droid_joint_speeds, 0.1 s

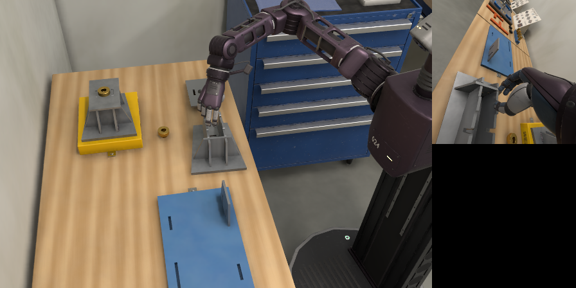R joints 123 73 -123 100 117 -55 -37, 478 -298 134, 4 -5 -100, 59 81 -1, 22, tips 12 22 104, 20 56 105, 5 56 105, -9 34 55, -18 33 50. Torso joints 611. Base. Camera 841 632 1041, -26 -65 -71, -93 36 2

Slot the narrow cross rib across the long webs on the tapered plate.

[-0.07, -0.26, 0.08, 0.49, -1.02, 0.24, 1.70, 0.73, 0.000, 0.000, 0.000, 0.000, 0.000, 0.000, 0.000, 0.000, 0.000, 0.000, 0.000, 0.000, 0.000, 0.000, 0.000, 0.003, 0.000, 0.000, 0.00]
